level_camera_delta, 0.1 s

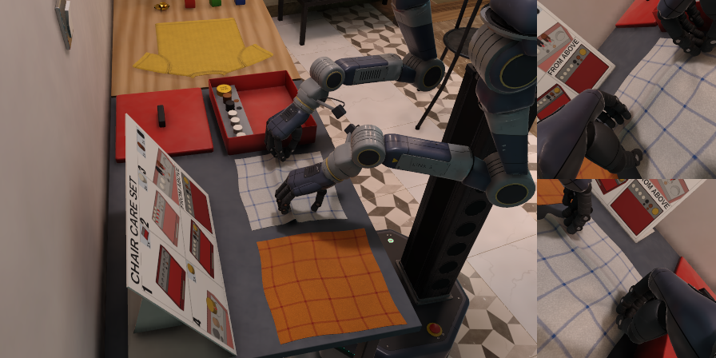R 60 829 970, -4 100 -1, -87 -4 -49, 0, tips 15 35 123, 21 49 124, 4 49 124, -12 51 122, -28 53 110. L 98 825 793, -4 100 -1, 99 4 -15, 48, tips 15 -15 124, 21 -78 125, 4 -78 125, -13 -79 121, -28 -81 109. Base. Camera 1633, 2 69 73, 100 -3 0

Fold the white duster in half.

R500500500t501502499i500499500m500500500r500500500l500500500 L500506500500500500499t500500500i500500500m500500500r500500500l500500500 B500500500
